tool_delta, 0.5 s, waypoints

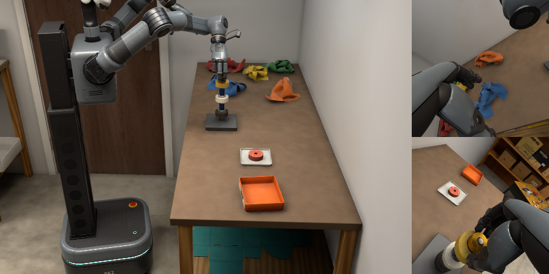R 69 700 1812, 0 100 0, -1 0 -100, 38, tips 17 19 124, 26 74 124, 6 74 124, -13 40 66. L -103 582 2080, 0 100 0, -98 0 -18, 96, tips 17 13 122, 29 -106 123, 6 -107 125, -13 -40 67. Camera 934, 0 48 88, 100 0 0

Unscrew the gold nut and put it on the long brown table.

R500500500500500500488t500507500i500496500m500492500r500500500 L500500500t500500500r500500501
